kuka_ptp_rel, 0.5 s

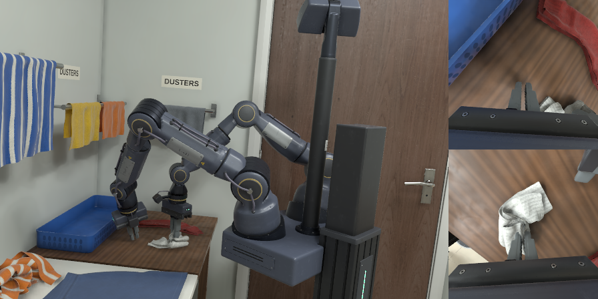R joints -47 74 -6 76 -13 45 -37, 414 170 35, 1 0 -100, 100 4 1, 5. L joints 36 50 17 95 -10 26 -37, 512 276 24, 22 -39 -89, -33 -89 31, 6. Torso joints 539. Base. Camera -678 1130 552, 67 -73 -13, -73 -68 8

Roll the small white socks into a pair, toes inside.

R: PTP_REL {A1 -0.53, A2 -2.86, A3 0.13, A4 2.05, A5 0.02, A6 0.89, A7 0.19}
R: GRIP(0.0)
L: PTP_REL {A1 -0.34, A2 -1.16, A3 0.03, A4 1.20, A5 0.17, A6 -0.14, A7 0.48}
L: GRIP(8.2)
